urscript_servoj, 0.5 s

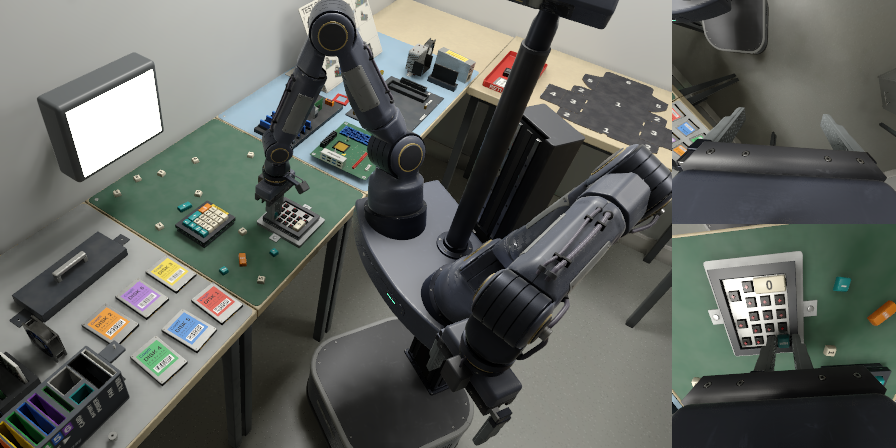R joints -3 29 -31 128 -12 19 45, 322 -318 44, 0 0 -100, 84 54 0, 22. L joints 16 -5 -3 92 -19 87 -19, 326 412 358, 0 0 -100, 0 100 0, 110. Torso joints 550. Base. Camera 707 623 1054, -37 -60 -71, -90 42 11
servoj([-0.0565, 0.4981, -0.5485, 2.2375, -0.2178, 0.3267, 0.7899]) # right
rq_move(203) # right
servoj([0.2794, -0.0884, -0.0576, 1.6012, -0.3347, 1.5130, -0.3368]) # left
rq_move(0) # left
set_torso([0.550])
set_base([0.000, 0.000, 0.0000])

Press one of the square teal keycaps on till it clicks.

servoj([-0.0873, 0.4602, -0.5666, 2.2376, -0.2266, 0.3674, 0.7985]) # right
set_base([0.000, 0.000, 0.0003])
